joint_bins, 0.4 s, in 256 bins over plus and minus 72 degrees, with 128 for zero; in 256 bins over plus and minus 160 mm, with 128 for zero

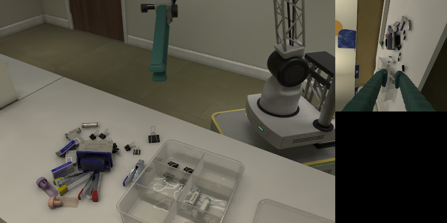R joints 7 10 124 80 69 -35, 732 295 141, 26 89 -37, -20 -32 -92, 23. Torso joints 61. Camera 900 1154 592, -18 -80 -57, -98 22 0

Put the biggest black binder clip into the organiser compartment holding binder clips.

122 128 123 123 124 107 30 128
